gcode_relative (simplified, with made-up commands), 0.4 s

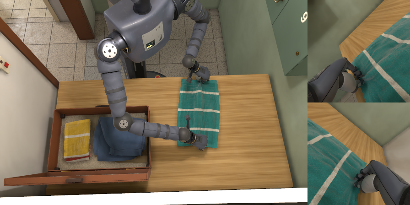R 602 -75 26, 1 1 -100, 72 69 1, 0, tips 14 38 125, 22 52 126, 1 53 126, -13 47 122, -28 49 109. L 336 206 25, 1 1 -100, -76 -65 -1, 2, tips 17 -36 124, 22 -52 126, 9 -52 125, -12 -47 121, -28 -49 110. Base. Camera 662 -431 1402, -28 21 -94, 65 76 -2

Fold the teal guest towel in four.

T1 G91 G1 X1.1 Y-0.2 Z32.0 A0.7 B-0.8 C-0.7 S0.0
T2 G91 G1 X3.9 Y1.8 Z31.9 A0.7 B-1.0 C-1.0 S0.0
